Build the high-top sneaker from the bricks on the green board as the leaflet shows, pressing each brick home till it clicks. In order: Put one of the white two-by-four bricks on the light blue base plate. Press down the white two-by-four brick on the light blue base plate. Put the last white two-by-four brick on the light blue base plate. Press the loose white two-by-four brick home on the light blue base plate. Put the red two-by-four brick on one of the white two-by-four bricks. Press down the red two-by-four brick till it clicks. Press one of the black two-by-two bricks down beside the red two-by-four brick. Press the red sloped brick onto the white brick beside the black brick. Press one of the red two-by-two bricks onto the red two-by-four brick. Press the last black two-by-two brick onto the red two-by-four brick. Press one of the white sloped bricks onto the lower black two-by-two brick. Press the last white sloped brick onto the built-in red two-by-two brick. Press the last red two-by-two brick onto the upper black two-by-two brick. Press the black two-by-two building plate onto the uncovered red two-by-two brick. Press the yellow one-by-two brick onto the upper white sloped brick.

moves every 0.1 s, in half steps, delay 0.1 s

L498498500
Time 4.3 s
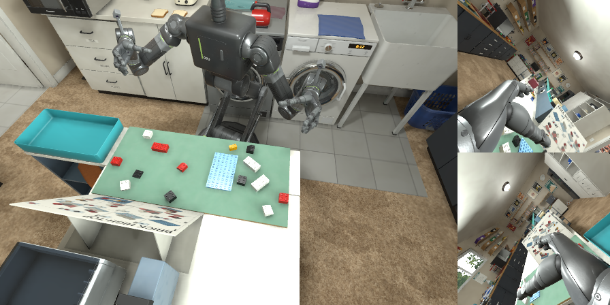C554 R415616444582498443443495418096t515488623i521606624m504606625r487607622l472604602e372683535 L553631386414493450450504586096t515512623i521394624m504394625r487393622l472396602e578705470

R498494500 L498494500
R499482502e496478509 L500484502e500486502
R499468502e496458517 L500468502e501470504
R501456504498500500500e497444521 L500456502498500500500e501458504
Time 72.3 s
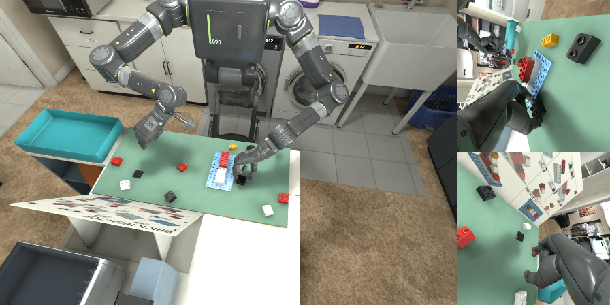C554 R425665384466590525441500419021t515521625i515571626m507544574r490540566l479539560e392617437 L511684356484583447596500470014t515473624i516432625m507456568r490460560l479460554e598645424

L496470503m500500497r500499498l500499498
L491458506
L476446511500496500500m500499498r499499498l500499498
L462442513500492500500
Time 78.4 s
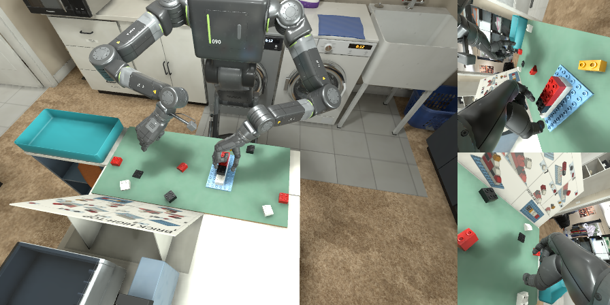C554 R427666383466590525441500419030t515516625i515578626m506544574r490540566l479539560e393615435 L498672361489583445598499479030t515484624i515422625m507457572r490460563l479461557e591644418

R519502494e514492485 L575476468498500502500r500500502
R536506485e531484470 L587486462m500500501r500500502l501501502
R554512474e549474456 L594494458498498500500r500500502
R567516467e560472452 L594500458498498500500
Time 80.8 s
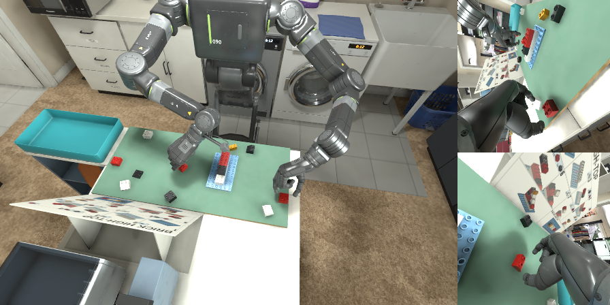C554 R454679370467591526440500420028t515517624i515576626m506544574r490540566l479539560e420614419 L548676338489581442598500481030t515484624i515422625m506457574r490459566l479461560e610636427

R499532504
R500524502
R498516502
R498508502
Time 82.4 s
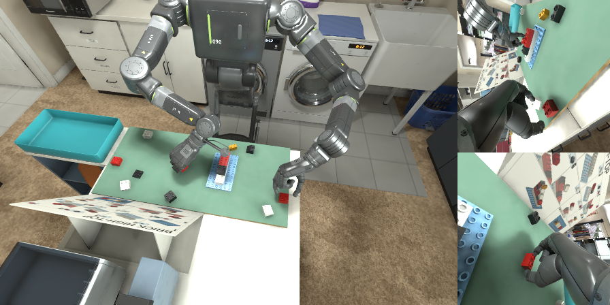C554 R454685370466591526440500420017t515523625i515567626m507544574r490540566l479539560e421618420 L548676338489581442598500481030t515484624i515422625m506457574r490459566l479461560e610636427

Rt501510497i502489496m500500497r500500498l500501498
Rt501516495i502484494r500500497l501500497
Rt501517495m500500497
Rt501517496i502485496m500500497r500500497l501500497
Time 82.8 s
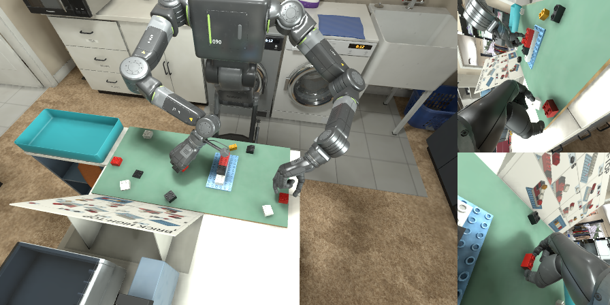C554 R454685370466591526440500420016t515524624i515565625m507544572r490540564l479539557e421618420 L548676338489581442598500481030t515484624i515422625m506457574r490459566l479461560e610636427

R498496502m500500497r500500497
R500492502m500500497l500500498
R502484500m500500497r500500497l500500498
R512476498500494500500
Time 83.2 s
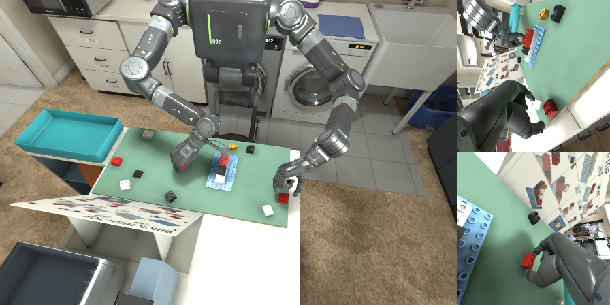C554 R454684370466591526440500420015t515524624i515566625m507544569r490540561l479539555e421617420 L548676338489581442598500481030t515484624i515422625m506457574r490459566l479461560e610636427

R519470494500488500500m500500497r500501497l500501498
R521474494500482500500e507478493
R521480494498476500500m500500497r500501498l500501498
R520484496498470500500
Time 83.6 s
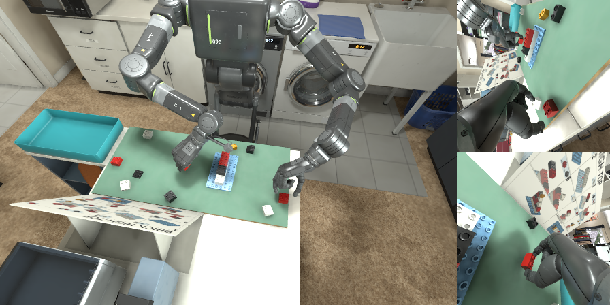C554 R458679368464591522448500414015t515524624i515566625m507544565r490541558l479540553e422613419 L548676338489581442598500481030t515484624i515422625m506457574r490459566l479461560e610636427

R518486497500464500500
R518486497500464500500t502515496m500501498r499501499l500501499
R518488497500464500500
R518490497500462498500
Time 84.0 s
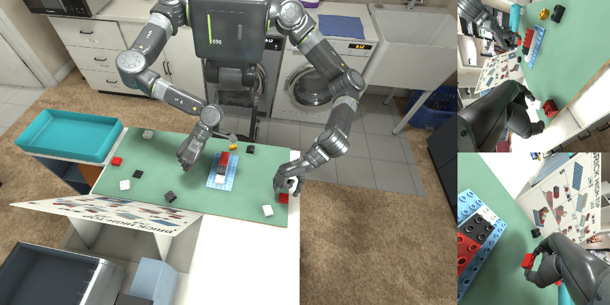C554 R462677367459590512471500404016t515524624i515566625m507544563r490541557l478541551e420610419 L548676338489581442598500481030t515484624i515422625m506457574r490459566l479461560e610636427

R518488497500462498500r500502499e484482503
R520488496500462500500e486480503
R519488494500462500500e488484502
R518492497500462500500e483488505
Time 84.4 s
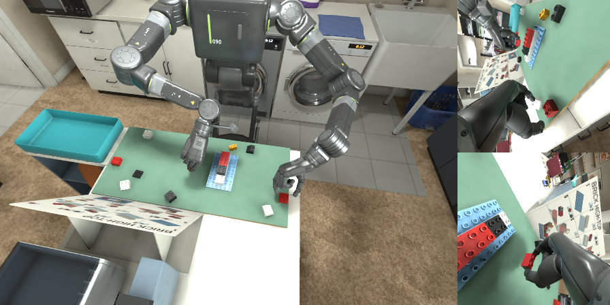C554 R466675365457590501499500400016t516524624i515566625m507545562r490543556l478541551e416607420 L548676338489581442598500481030t515484624i515422625m506457574r490459566l479461560e609636427

R518490497500462498500e483488505
R518490497500464498500
R518492497500464498500
R517492495500464500500
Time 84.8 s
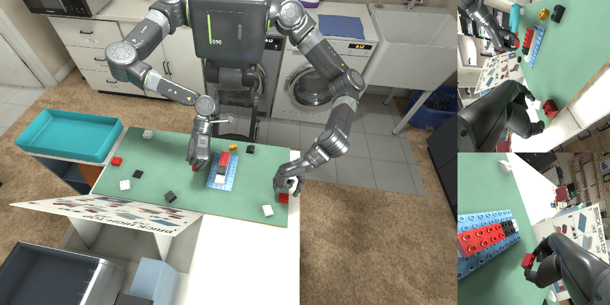C554 R470673363459591489526500403016t516524624i515566625m507545562r490543556l478541551e413605421 L548676338489581442598500481030t515484624i515422625m506457574r490459566l479461560e610636427

R517492495500462500500
R518492497500462498500
R520492496500462498500e489484504
R517492495500464498500
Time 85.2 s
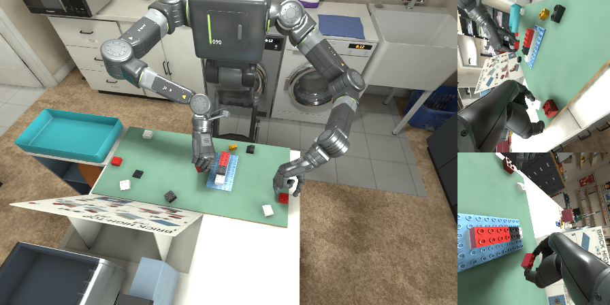C554 R475672362464591479551500414016t516524624i515566625m507545562r490543556l478541551e410602422 L548676338489581442598500481030t515484624i515422625m506457574r490459566l479461560e610636427

R517492495498462500500
R517494495500462500500
R517494495500462498500
R517492495500464498500
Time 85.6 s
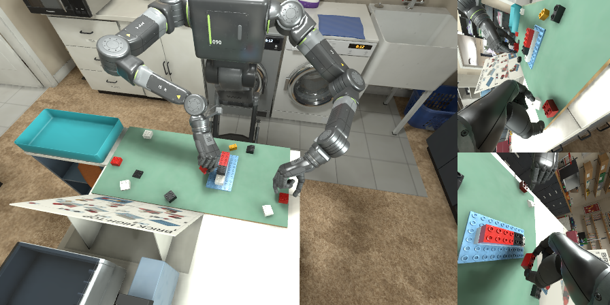C554 R479671359471591469573500431016t516525624i515566625m507545562r490543556l478541551e408600423 L548676338489581442598500481030t515484624i515422625m506457574r490459566l479461560e610636427

R517494495500464500500
R517494495500462500500e506476497
R517496495500462500500e511470494 Le500494498
R517494495500466498500e517468493 Le500494498
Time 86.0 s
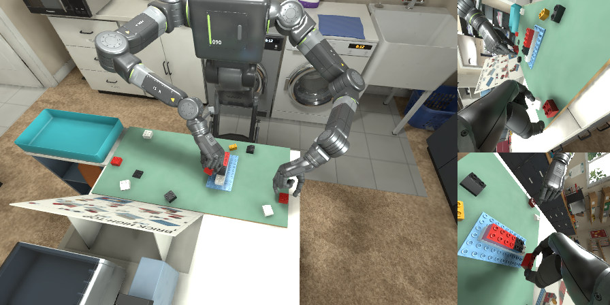C554 R484670358480590462589500453016t516525624i515566625m507545562r490543556l478541551e409595422 L548676338489581442598500481030t515484624i515422625m506457574r490459566l479461560e610636427

R519494494500468498500e521470492
R517500495500472500500
R519498492500478500500
R519500492500486500500
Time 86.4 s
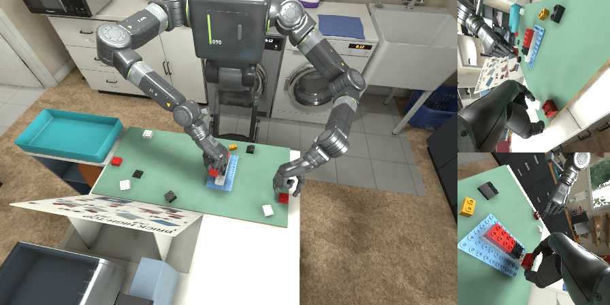C554 R488670356489591459597500474016t516525624i515566625m507545562r490543556l478541551e413591420 L548676338489581442598500481030t515484624i515422625m506457574r490459566l479461560e610636427

R517504495500490498500
R510504498
R502502502
hold
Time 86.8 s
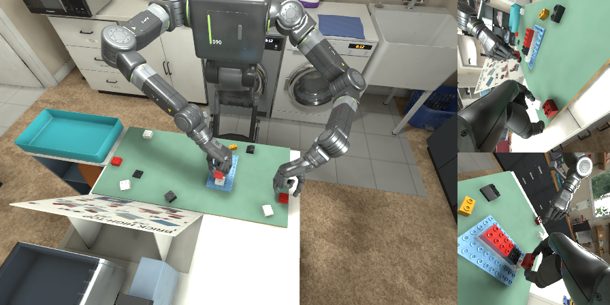C554 R491671354492591459598499480016t516525624i515566625m507545562r490543556l478541551e415592419 L548676338489581442598500481030t515484624i515422625m506457574r490459566l479461560e610636427

hold
hold
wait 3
R496508503502498502500 L496510501t500498500i500501500
R496518501502496500500 L496522501500502500500t500493500i500506500m500500499r500500499l500500499
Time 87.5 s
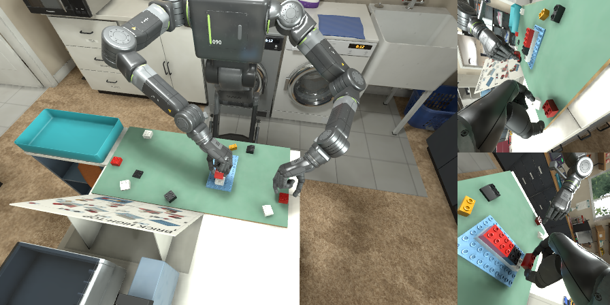C554 R491671354492591459598499480016t516525624i515566625m507545562r490543556l478541551e416593419 L548676338489581442598500481030t515484624i515422625m506457574r490459566l479461560e610636427

R496522501502496500500e506518497 L498532500t500499500i500501500m501500500r500501500l500499500
R498522502t500515497i502484495 L498532502t500493499i500507499m500500499r500500499l500500499
R501516506 L498524502t500502500i499499500m500500501r500500501l501500500
R499510506 L499514504
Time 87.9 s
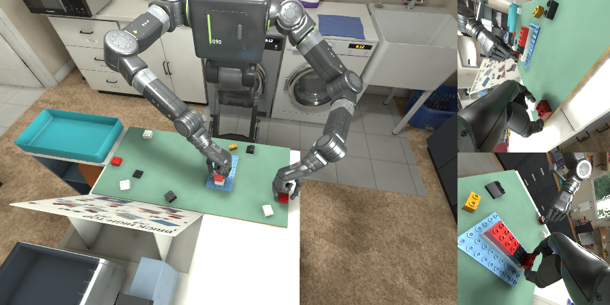C554 R491677354493591460598500482016t515524624i515566625m507545562r490543556l478541551e417596419 L548683337488581443598500480022t515479624i515427625m506457574r490460566l478461559e608638427

R497504505 L498506502i500497501
R497504505
hold
R498502502
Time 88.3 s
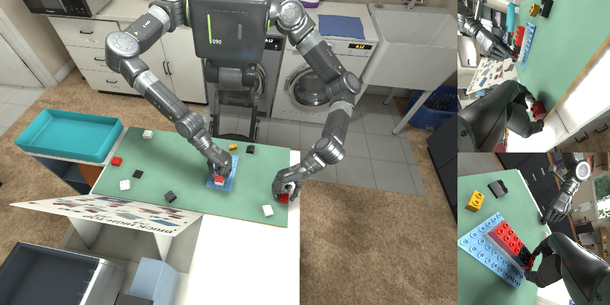C554 R491678355493591460598500482016t515524624i515565625m507545562r490543556l478541551e416597419 L548685337488581443598500480026t515482624i515424626m506457574r490460566l479461559e607639427

hold
hold
L498498502
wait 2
R499502504500506500500
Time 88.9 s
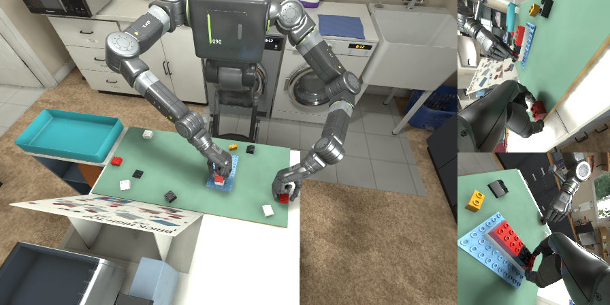C554 R491678355493591460598500482016t514524624i515565625m507545562r490543556l478541551e417597419 L548685337488581443598500480027t515482624i515424626m506457574r490460566l479461559e607639427

R501502506500512500500t503516496
hold
R501500504500504500500
hold
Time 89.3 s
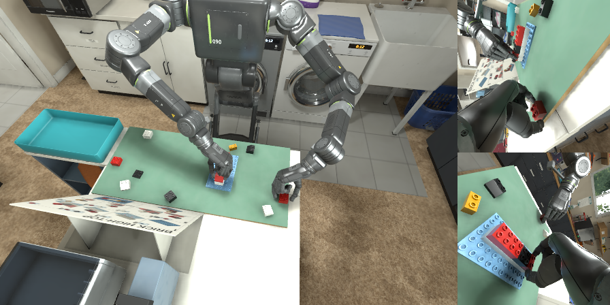C554 R491678355490591460597500477016t514524624i515565625m507545562r490543556l478541551e418595418 L548685337488581443598500480027t515482624i515424626m506457574r490460566l479461559e607639427

hold
hold
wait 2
R498504502t504523493i504478492m500500501
R499508504t504525492i504476491
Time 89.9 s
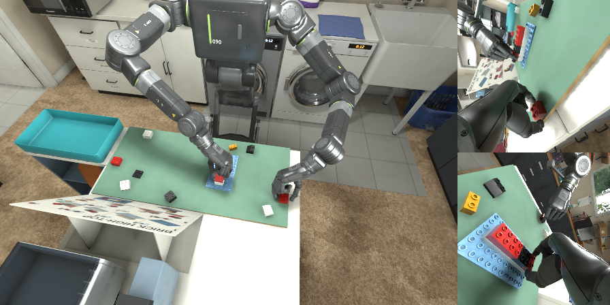C554 R491678355490591460597500476016t514524624i515565625m507545562r490543556l478541551e418595418 L548685337488581443598500480027t515482624i515424626m506457574r490460566l479461559e607639427

R499514504500500498500t504526492
R499518504t505526492
R498518502499500496500
R499516504t506525492
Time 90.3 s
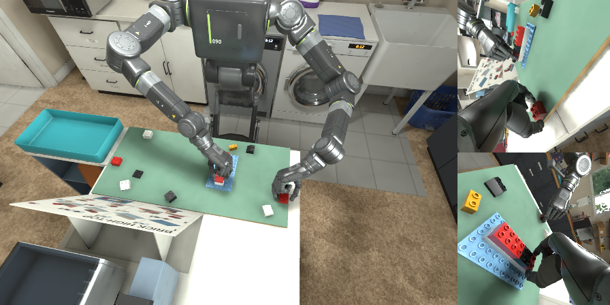C554 R492679355492591459597498476016t513524624i515565625m507545563r490543556l478541551e417597419 L548685338488581442598500480027t515482624i515424626m506457574r490460566l479461559e607639427

R499516504502500498500
hold
R498516502503500504500e502516500
R499516504504500509500e509514496
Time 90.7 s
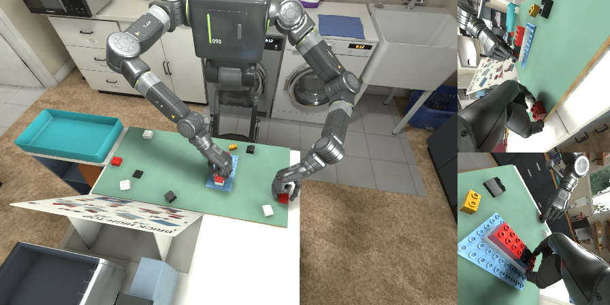C554 R492680355492591459597498476016t513524624i515564625m507545563r490543556l478541551e417598419 L548685338488581443598500480027t515482624i515424626m506457574r490460566l479461559e607639427

R499516504e509512496
Re508510497
hold
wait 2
R499508504t504514497i502489497 Lt500495501i500506500
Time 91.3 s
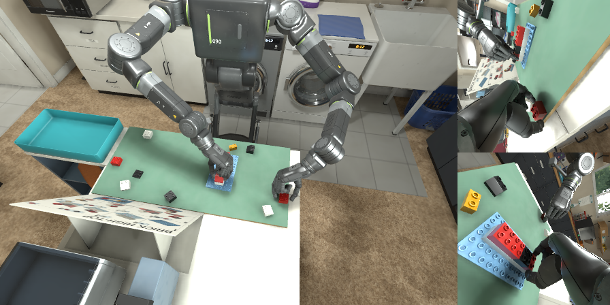C554 R492680355489591460597501476016t514524624i515564625m507545563r490543556l478541551e418598418 L548685338488581442598500480027t515482624i515424626m506457574r490460566l479461559e607639427

R499502504t500501500i500499500
R499502504t500499500i500501500 Lt500495500i500506499
Rt500499500i500502500 Lt500495500i500506500
R497498505t500499500i500502500 Lt500495500i500505500
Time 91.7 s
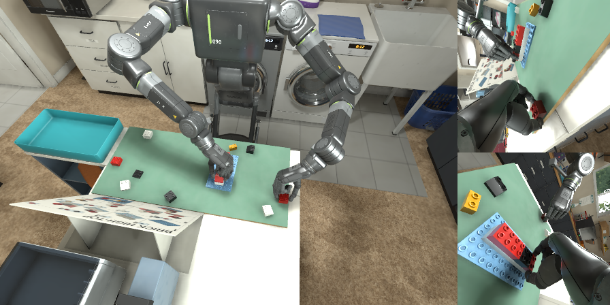C554 R492680355489591461597502476019t513521624i515566625m507545563r490543556l478541551e418598418 L548685337488581443598500480018t515477624i515431625m506457574r490460566l479461559e607639427

R496492503t500498500i500502500
R496486501t501492500i500510500m500499504r500498504l500500502 Lt500496499i500503499m500500499r500500499
R492482499t501493500i500510500m500498507r500499503l500499503 Lt501491497i501509497m500500497r500500497l500500498
R479478496498502500500t501496500i500509500m500498508r500498507l501498506 Lt501485495i502515495l500500497
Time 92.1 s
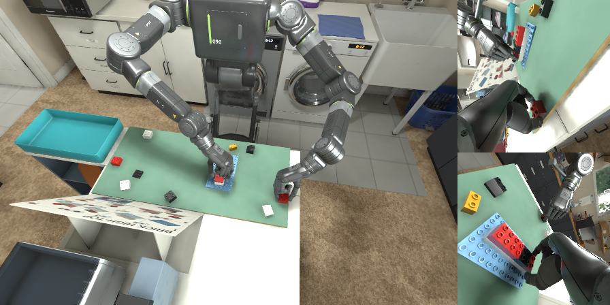C554 R491678355489591461597502476029t514516624i515574625m507544567r490542558l478541552e417596419 L548685337488581443598500480016t515475624i515432625m506456573r490460566l479461559e607639427

R464474490498506500500m499500506r500500504l500499503 Lm500500497r500500497
R448474485494514501500t501501500m499501504r500500504 Lt501484496i502515496m500500497r500500497l501500497
R440480483492522503500r500500502l500500502 Lm500500497r500500497
R431486478491530504500m500500502r500500502 L496490503m500500497r500500497l501499498
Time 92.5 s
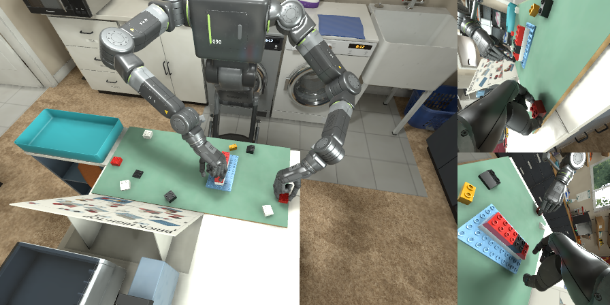C554 R481674351484590459594502467031t515515624i515578625m506544573r490541563l478540556e411594421 L548685337488581443598500480015t515475624i515433625m506456569r490460562l479461555e607639427

R426490475489534504500r500500502 L493484505m500500497r500500497l500500498
R422496472487536504500r500500502l500500502 L484476511
R420498472487536506500r500499501 L469470520m500500497r500499497l500500498
R422502474489534506500r500499501 L453466531
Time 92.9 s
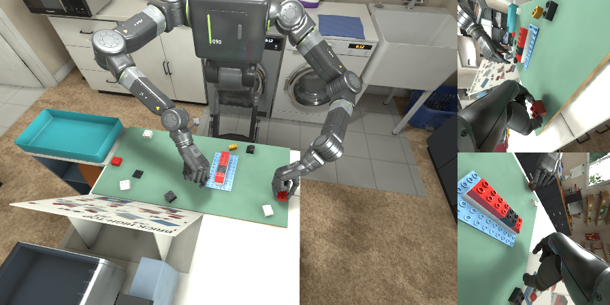C554 R465673345470585457583501444030t515516624i515578625m506543574r490541566l478540559e404599425 L544681339488581443598500480015t515474624i515433625m506456566r491460559l479461553e608638428

R429504476489532506500l501500501 L440466539m500500497l500499499
R440508481491526506500e493516505 L427468546m500499498r499499499l500499499
R448510483493520505500 L416468550
R461510487 L412472553
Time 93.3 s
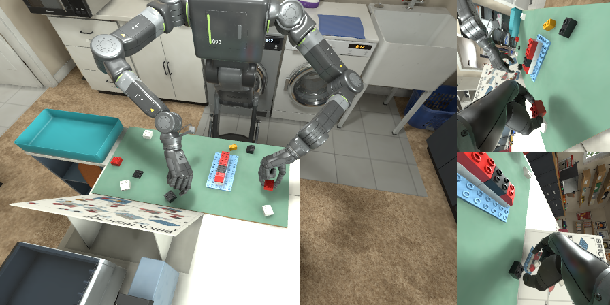C554 R451674340459581459570500429030t515516624i515578625m506543574r490540566l479540559e401603427 L530674348489581442598500480015t515474624i515433625m506456563r490459557l479460552e608638427

R472512493498504502500 L410476555m500499499r500499499l500499499
R483508497 L407478558
R494504501 L409480557
R498500502 L414486554
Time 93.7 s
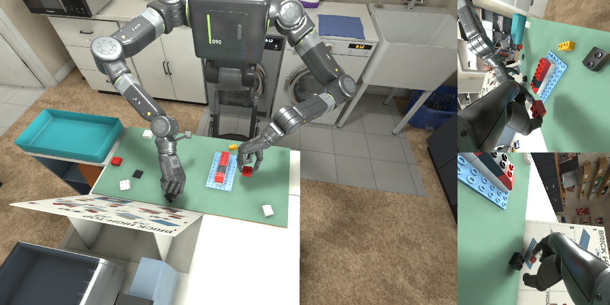C554 R447676339457581460569500428030t515516624i515578625m506543574r490540566l479540559e401604427 L511670360489581442598499480015t515474624i515433625m506455562r490458556l478459551e602641424

L420488551
L433494543500502502500
L447496534
L462502525
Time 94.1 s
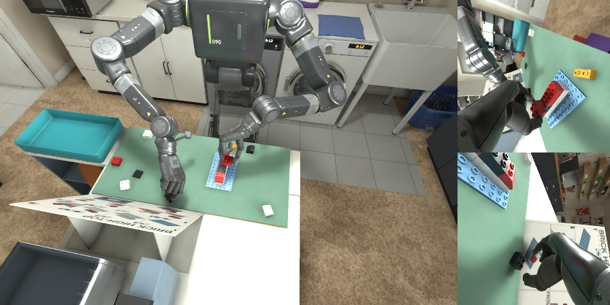C554 R447676339457581459569500428030t515516624i515578625m506543574r490540566l479540559e401604427 L497669368488581443598500479015t515474624i515433625m506455562r490458556l478459551e593646421

L475504519500500500500
L488506510
L493504507
hold
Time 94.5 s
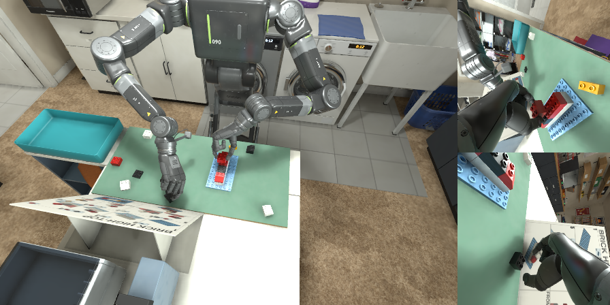C554 R447676339457581459569500428030t515516624i515578625m506543574r490540566l479540559e401604427 L493670371488581443598500480015t515474624i515433625m506455562r490458556l478459551e591648421

L500498502
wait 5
R502498502
hold
hold
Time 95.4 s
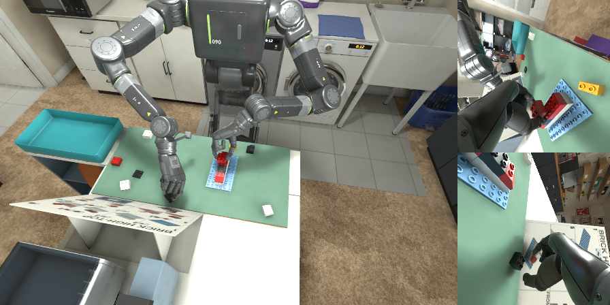C554 R448676339457581459569500428030t515516624i515578625m506543574r490540566l479540559e401604427 L493670371488581443598500479015t515474624i515433625m506455562r490458556l478459551e591648421

hold
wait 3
R496508503t500502500i500499500 L505502503500500502500
R492522503t501507500i501493500m500500499r500500499l500500499 L509506502501500504500
R494530503t500501500i500499500m500501500r499500500l500499500 L509508502t502485497r500499499
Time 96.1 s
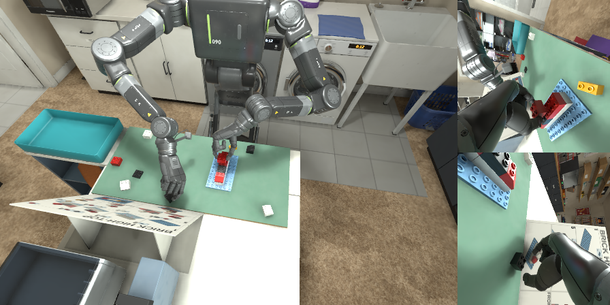C554 R447679339457581459569500428028t515517624i515577625m506543574r490540566l479540559e401606427 L494671371487581443598502479015t515474624i515433625m506455562r490458556l478459551e592648422

R498530502t500507499i500493499m500500499r500500499l500500499 L504508501
R502524502t500498500i500502500m500500501r500500501l500500501 L500506502
R500516502 L500504502
R500508502i500503501 L498502502
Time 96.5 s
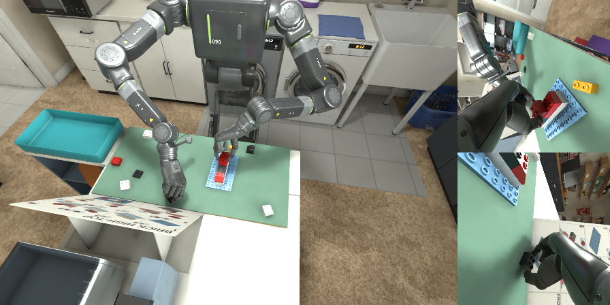C554 R447684339457581460569500428025t515519624i515575625m506543574r490540566l479539560e402610427 L494673371486581443598502479015t515474624i515433625m506455562r490457556l478459551e592648423

hold
hold
R500498502
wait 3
L500504502500502500500t503478493i503522492
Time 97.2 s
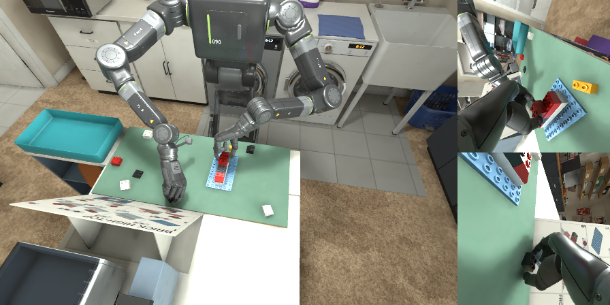C554 R447685339457581459569500428027t515518624i515576626m506543574r490540567l479539560e402610427 L494673371486581443598502479015t515474624i515433625m506455562r490457556l478459551e592648423

L500508502t503476492i503524491
L501512504500502502500t503474492i504525491
L500518502t504474492
L500520502503500504500
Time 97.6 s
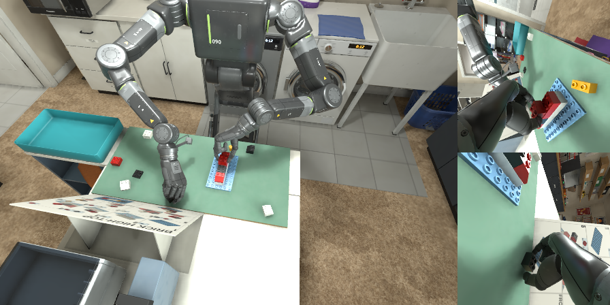C554 R447685339457581459569500428027t515518624i515576626m506543574r490540567l479539560e402610427 L494674371484580443598503478015t514474624i515434625m506455562r490457556l478459551e593649423

L500518502503500504500
hold
hold
L498514502501500494500
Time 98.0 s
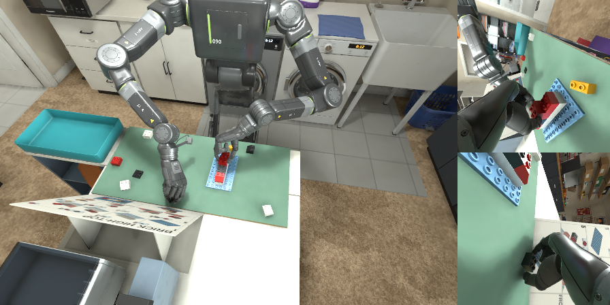C554 R447685339457581459569500428027t515518624i515576626m506543574r490540567l479539560e402610427 L494674371483580443598505478015t513474624i515434625m506455562r490457556l478459551e593649424

L498514502500500490500
L498514502500500490500
hold
hold
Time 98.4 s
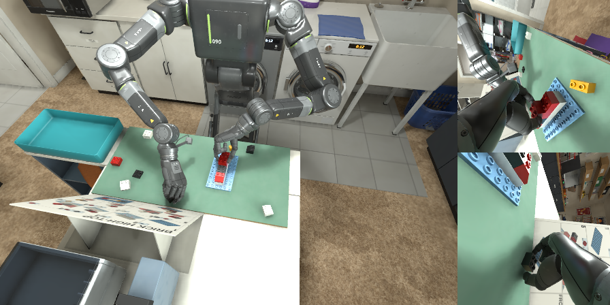C554 R447685339457581459569500428027t515518624i515576626m506543574r490540567l479539560e402610427 L494674371487580442598500479015t514474624i515434625m506455562r490457556l478459551e592649423

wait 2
Rt500505500i500495500 L500506502t503487497i502513497
L500500502t500501500i500501500
Rt500505500i500495500 L500500502i500499500
Rt500504500i500494500 L500500502t500501500i500499500
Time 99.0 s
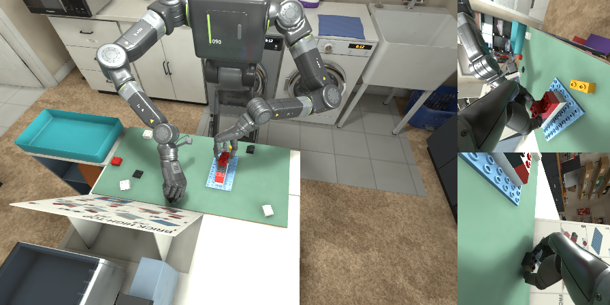C554 R447685339457581459569500428021t515522624i515572626m506543574r490540567l479539560e402610427 L494674371487581442598500479017t514476624i515433625m506455562r490457556l478459551e592649423

L500496502t500501500i500498500
Rt500503501i500494500 L500492502t500502500i500498500
Rt499500500i500498499 L500488502t500509500i500491500m500501504r500502504l500500502
Rt500506499i500493498m500500499r500500498l500500499 L504482499t501508500i500491500m500502507r500501503l500501503
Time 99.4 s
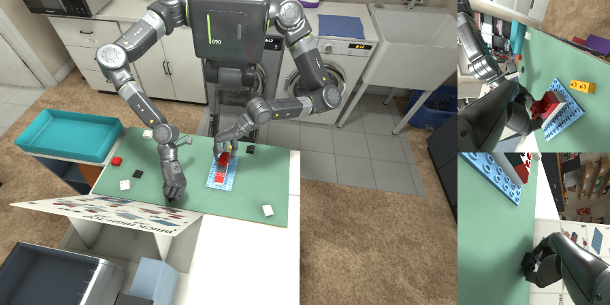C554 R447685339457581459569500428017t515524625i515568626m506543574r490540567l479539560e402610427 L494674371488581443598500479020t514478624i515430625m506455562r490457556l478459551e592648422

Rt501512496i502488496m500500497r500500497l501500497 L511472494500498500500m500501508r500502507l501502506
Rt502516496i502485496 L518466489500492500500t501502500m500501507r500501504l500501503
Rt501515496m500500497r500500497 L523466484500482500500m500500505
Ri501485496m500500497r500500497l501500498 L525474481502474500500r500500502l500500502
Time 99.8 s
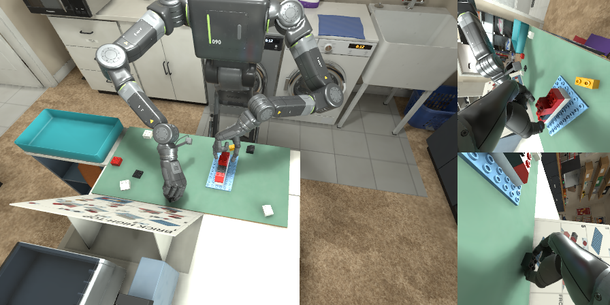C554 R447685339457581459569500428015t515525624i516566625m506544572r490540564l479539557e402610427 L497668369490581442598500483031t515485624i515422625m506457572r490459562l478460556e593646421

Rt501515496m500500497l500500498 L525480479502468500500m500500502
Rm500500497r500500497l500500498 L525482479502464502500r500500502
Rm500500497r500500497l500500498 L527484479502464500500r500500502l500500502
L528486477502462500500r500500502
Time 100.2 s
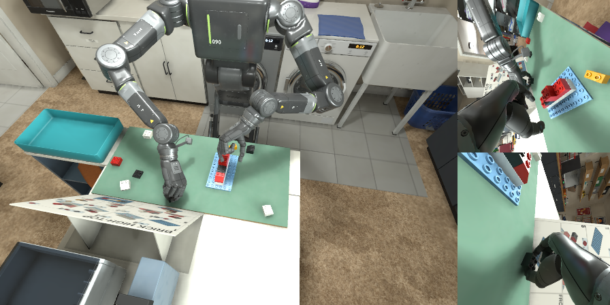C554 R447685339457581459569500428015t515525624i515566625m506544568r490540561l479540555e402610427 L503664364503582443600501506031t515485624i515422625m506457574r490459564l478460558e592647421

Rm500500497r500501497l500501498 L530488476500462500500
L530490476502462500500
Rm500500497l500501498 L530490476502462500500l501501501
L530492474502462500500
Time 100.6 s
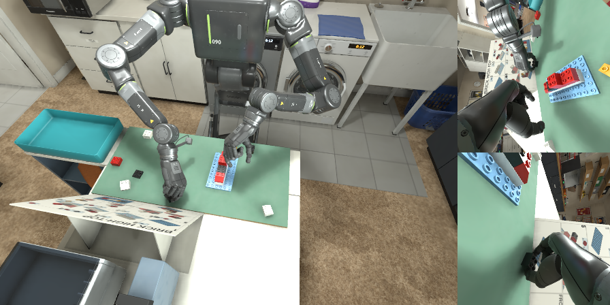C554 R447685339457581459569500428015t515525624i515566625m506544565r490541558l479540553e402610427 L510662359518583447594500533031t515485624i515422625m506457574r490459566l478460559e590648421

Rm500501498r500501499l500501499 L530492474500462500500
L530492474500462500500
L530494476502462502500
Rr499501499l500501499 L530494474502462502500
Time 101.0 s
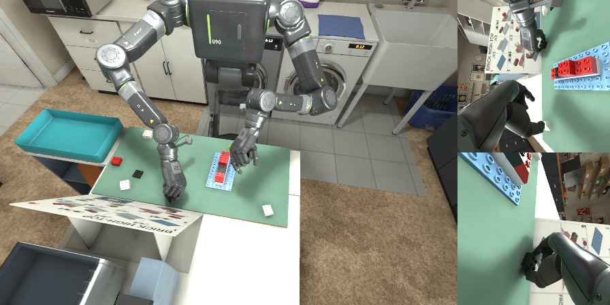C554 R447685339457581459569500428015t515525624i515566625m506545563r490542557l478541552e402610427 L517661353531584455581500558031t515485624i515422625m506457574r490459566l479461560e586649419

L532496474500462500500
R500496502 L532496474500462500500
R501490504 L532496474500462500500
R505484505 L532496474500462502500
